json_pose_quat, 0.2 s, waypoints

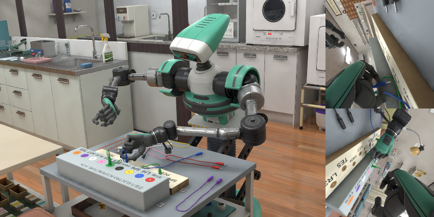R 621 -196 166, 90 -1 -43, 1 100 -1, 11, tips 18 28 106, 18 66 108, 7 43 74, -10 40 66, -21 39 60. L 657 -1 70, 91 12 -39, -16 98 -8, 1, tips 17 -35 106, 19 -56 108, 6 -45 62, -10 -43 56, -22 -42 51. Base. Camera 1573 1043 676, -71 -64 -28, -66 75 -5
{"right": {"position": [0.621, -0.196, 0.166], "rotation": [0.536, 0.002, 0.844, -0.006], "gripper": 0.011, "thumb": [0.018, 0.028, 0.106], "index": [0.018, 0.066, 0.108], "middle": [0.007, 0.043, 0.074], "ring": [-0.010, 0.040, 0.066], "little": [-0.021, 0.039, 0.060]}, "left": {"position": [0.657, -0.001, 0.070], "rotation": [0.553, -0.089, 0.828, 0.014], "gripper": 0.001, "thumb": [0.017, -0.035, 0.106], "index": [0.019, -0.056, 0.108], "middle": [0.006, -0.045, 0.062], "ring": [-0.010, -0.043, 0.056], "little": [-0.022, -0.042, 0.051]}, "base": [0.000, 0.000, 0.000]}

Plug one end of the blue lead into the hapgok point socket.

{"right": {"gripper": 0.012, "little": [-0.021, 0.039, 0.059]}, "left": {"position": [0.658, -0.003, 0.062], "rotation": [0.560, -0.102, 0.822, -0.005], "gripper": 0.000, "thumb": [0.018, -0.043, 0.103], "index": [0.019, -0.050, 0.104], "middle": [0.006, -0.045, 0.063], "ring": [-0.010, -0.043, 0.055], "little": [-0.021, -0.041, 0.052]}}
